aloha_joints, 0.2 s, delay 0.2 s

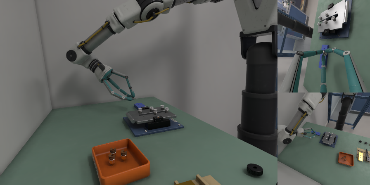R joints 78 -6 122 40 -108 -107 1, 461 -266 951, -62 41 -67, 56 -37 -74, 10, tips 0 -9 198, 11 5 199, -12 6 199. Torso joints 533. Base. Camera 684 450 1111, -33 -92 -19, -93 35 -6
[1.355, -0.109, 2.134, 0.698, -1.881, -1.866, 0.019, 0.06, 0.000, -0.009, 0.198, 0.011, 0.005, 0.199, -0.012, 0.006, 0.199, 0.533, 0.000, 0.000, 0.000]

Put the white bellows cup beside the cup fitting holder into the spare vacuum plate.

[1.386, -0.133, 2.114, 0.752, -1.883, -1.889, -0.008, 0.00, 0.000, -0.009, 0.199, 0.005, 0.005, 0.197, -0.006, 0.004, 0.197, 0.533, 0.000, 0.000, 0.000]
